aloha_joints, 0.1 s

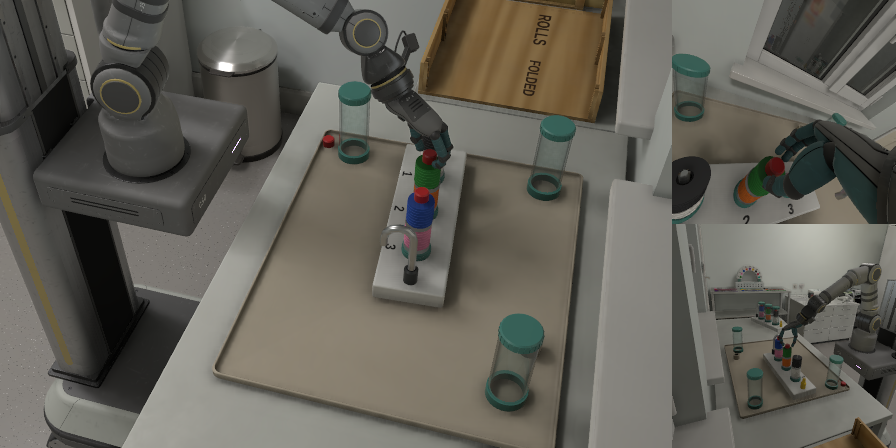R joints -9 12 -3 109 -33 28 71, 544 26 164, 11 18 -98, 82 -57 -1, 29, tips 13 18 105, 20 60 105, 6 60 106. Torso joints 474. Base. Camera 680 -951 969, -20 68 -70, 96 28 0
[-0.159, 0.204, -0.049, 1.899, -0.576, 0.496, 1.231, 0.37, 0.013, 0.018, 0.105, 0.020, 0.060, 0.105, 0.006, 0.060, 0.106, 0.474, 0.000, 0.000, 0.000]

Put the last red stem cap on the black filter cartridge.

[-0.226, 0.149, -0.052, 1.888, -0.629, 0.651, 1.364, 0.37, 0.013, 0.018, 0.105, 0.020, 0.060, 0.105, 0.006, 0.061, 0.106, 0.474, 0.000, 0.000, 0.000]
